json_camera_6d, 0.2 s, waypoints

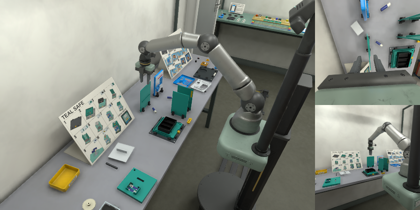R -78 -148 1471, -3 79 61, 89 31 -35, 36. Camera 989, 3 -79 -61
{"arm": {"position": [-0.078, -0.148, 1.471], "rotation": [0.462, -0.529, 0.712, 0.886, 0.306, -0.348], "gripper": 0.036}}

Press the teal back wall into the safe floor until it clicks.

{"arm": {"position": [-0.077, -0.125, 1.488], "rotation": [0.462, -0.529, 0.712, 0.886, 0.306, -0.348], "gripper": 0.036}}
